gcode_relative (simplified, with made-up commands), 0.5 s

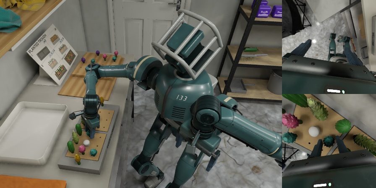R 410 -261 68, 17 -2 -98, -14 -99 0, 44. L 319 260 352, 0 0 -100, 0 -100 0, 110. Base. Camera 727 416 960, -54 -53 -66, -71 70 2

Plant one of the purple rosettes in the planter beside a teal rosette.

T1 G91 G1 X-13.9 Y-24.6 Z79.9 A-1.2 B-1.3 C-5.1 S43.7
